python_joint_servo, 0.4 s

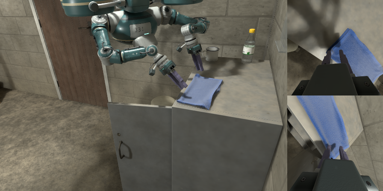R joints 59 11 -73 87 37 -58 -28, 444 85 962, 51 47 -72, 80 6 60, 28. L joints 47 64 -56 132 54 -103 149, 301 279 964, 24 24 -94, 97 -2 24, 27. Torso joints 609. Camera 1237 -397 1435, -82 29 -49, 36 93 -7
right.servo_j([1.029, 0.196, -1.280, 1.523, 0.649, -1.021, -0.494])
right.gripper.move(0.028)
left.servo_j([0.823, 1.124, -0.969, 2.312, 0.947, -1.796, 2.596])
left.gripper.move(0.027)
torso.move(0.609)

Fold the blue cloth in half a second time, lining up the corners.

right.servo_j([0.930, 0.020, -1.231, 1.520, 0.575, -1.101, -0.210])
left.servo_j([0.868, 1.159, -0.951, 2.116, 1.057, -1.662, 2.136])
